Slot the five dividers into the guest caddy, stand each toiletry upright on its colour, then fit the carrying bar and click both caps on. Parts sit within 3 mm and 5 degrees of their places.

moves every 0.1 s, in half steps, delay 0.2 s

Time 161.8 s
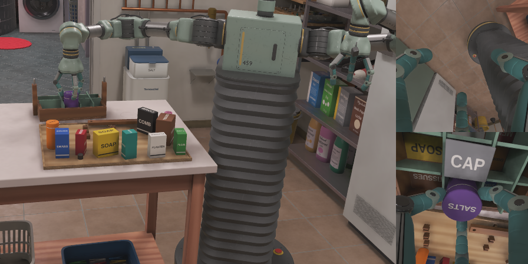C522 R387672750500600500600500499050t500466646i530516646m472516646e435611801 L628611659500600500402500478092t500553646i547473647m454473647e689578684

hold
hold
R503502504t500507498i491495497m508495497
Rt500502499i497498499m503498499
Rt500499500i501500500m499500500
R501496503t500498500i502501500m498501500
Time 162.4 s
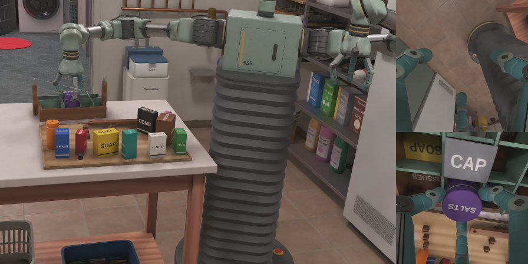C522 R387672750500600500600500499051t500466646i529517646m471516646e435611801 L628611659500600500402500478092t500553646i547473647m454473647e689578684

R504476500t500497500i503501500m498502500e498494499
R513456493500496500500t500496500i504502500m497502500e496486498
R538448470500488500500t500490500i509505500m490506500e498488499
R565454446500480500500
R588470427500476500500m494504500
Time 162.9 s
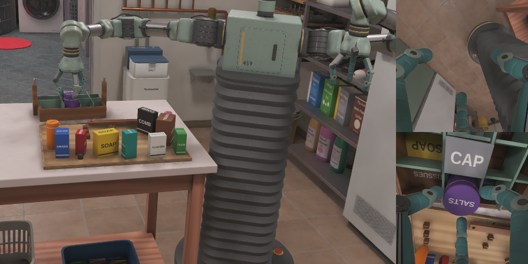C522 R389667748500600500600500502063t500459646i535520646m466519646e435609802 L628611659500600500402500478092t500553646i547473647m454473647e689578684

R596484420500472500500
R600494417501470498500m499501500e483502468
R599496414501470498500e478502459
R599496414498470499500e475502448
R601496415498470499500e474500439
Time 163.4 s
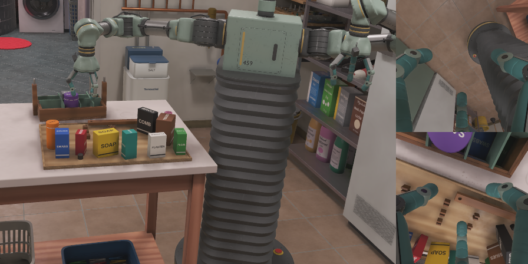C522 R409663730500600501597500523076t500454646i540523646m460523646e432609797 L628611659500600500402500478092t500553646i547473647m454473647e689578684

R600498417498470499500
R600496417500470500500
R600496417500470500500
R601496415499470497500
R601496415499470497500
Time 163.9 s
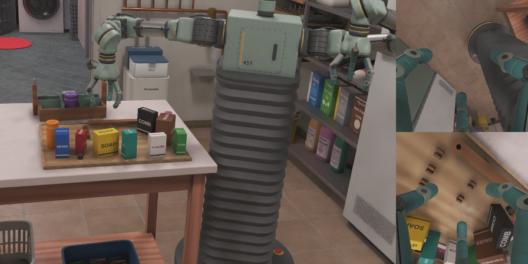C522 R431663711499600501590500544076t500454646i540523646m460523646e426606781 L628611659500600500402500478092t500553646i547473647m454473647e689578684

R599496414499470497500
R600496417498470499500
R600496417498470499500
R600496417498470499500
R600496417500472500500e516462357
